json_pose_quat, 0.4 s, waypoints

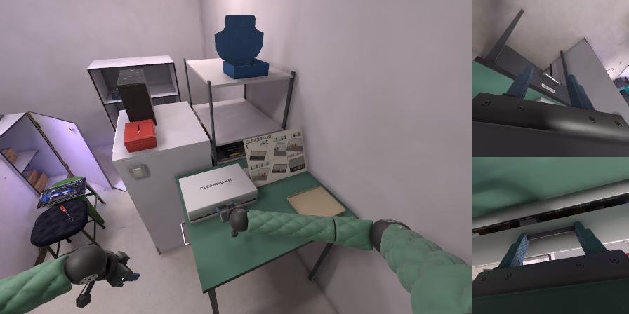R 749 -72 71, 79 18 -58, -22 97 0, 80. L 487 304 141, 28 -12 -95, 67 73 11, 60. Base. Head -10 37. Camera 147 -12 853, 78 -14 -61, -17 -98 0
{"right": {"position": [0.749, -0.072, 0.071], "rotation": [0.456, -0.100, 0.883, 0.052], "gripper": 0.080}, "left": {"position": [0.487, 0.304, 0.141], "rotation": [0.156, 0.366, 0.918, -0.004], "gripper": 0.060}, "base": [0.000, 0.000, 0.000], "head": [-0.174, 0.645]}

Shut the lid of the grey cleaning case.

{"right": {"position": [0.745, -0.072, 0.053], "rotation": [0.460, -0.101, 0.881, 0.050], "gripper": 0.075}, "left": {"position": [0.486, 0.304, 0.141]}}
